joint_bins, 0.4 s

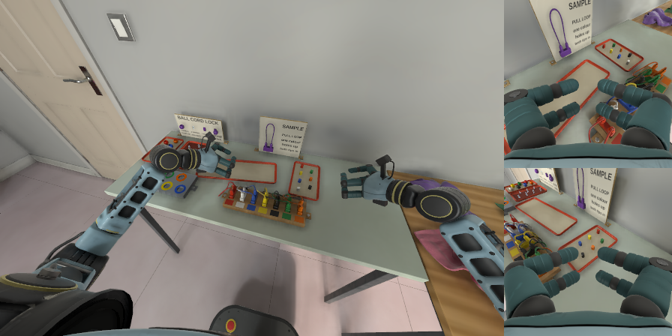R joints 14 53 -14 115 75 -47 71, 546 -186 144, 63 62 -47, 70 -71 0, 21, tips 19 -19 109, 19 19 109, -19 18 109, -19 -19 109. L joints 11 41 -6 116 69 -57 68, 544 182 143, 63 -62 -47, -70 -72 0, 21, tips 19 19 109, 19 -19 109, -19 -19 109, -19 19 109. Torso joints 623. Base. Camera 130 18 547, 69 16 -71, 22 -97 0

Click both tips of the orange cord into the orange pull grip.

done
